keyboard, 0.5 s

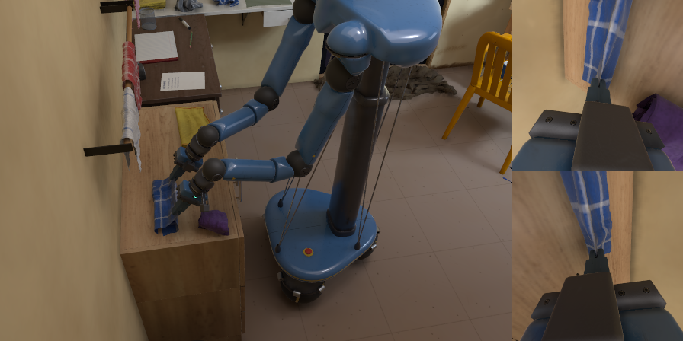R -292 1255 1226, -60 79 -10, -78 -61 -14, 2. L -263 1255 1060, -61 79 -11, 77 62 14, 2. Base. Camera 2124, 1 71 71, 100 -1 0

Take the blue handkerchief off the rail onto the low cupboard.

R> d27 f26 w5 k1 j4 x2 L> d27 f26 w5 k1 j3 x2
